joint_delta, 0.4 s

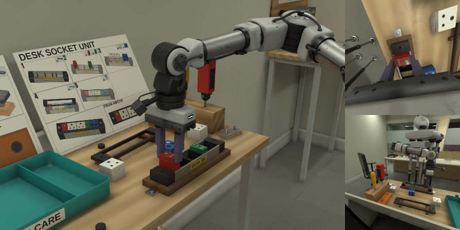R joints 11 107 -92 107 -74 83 -16, 593 329 875, 1 0 -100, 94 35 1, 40. Torso joints 544. Base. Camera -115 748 1281, 80 -48 -35, -51 -86 1

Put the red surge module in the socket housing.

R498493490504490491504491 B500500500
